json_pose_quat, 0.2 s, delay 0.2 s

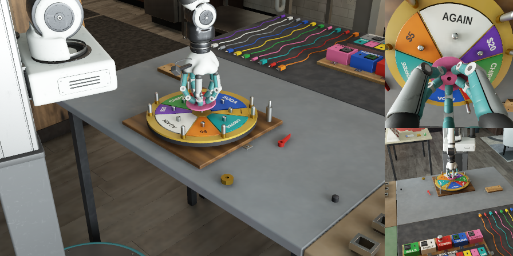R 431 -4 89, 0 0 -100, 55 83 0, 25, tips 0 -22 146, 22 -8 146, 13 16 144, -12 16 144, -19 -6 145. Base. Camera -117 -1170 725, 35 79 -50, 91 -42 -2
{"arm": {"position": [0.431, -0.004, 0.089], "rotation": [0.002, -0.288, -0.958, 0.000], "gripper": 0.025, "thumb": [0.000, -0.022, 0.146], "index": [0.022, -0.008, 0.146], "middle": [0.013, 0.016, 0.144], "ring": [-0.012, 0.016, 0.144], "little": [-0.019, -0.006, 0.145]}, "base": [0.000, 0.000, 0.000]}

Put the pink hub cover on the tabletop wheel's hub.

{"arm": {"position": [0.433, -0.004, 0.087], "rotation": [0.003, -0.288, -0.958, 0.001], "gripper": 0.012, "thumb": [0.000, -0.009, 0.141], "index": [0.007, -0.002, 0.138], "middle": [0.003, 0.004, 0.138], "ring": [-0.002, 0.003, 0.138], "little": [-0.007, -0.002, 0.139]}}
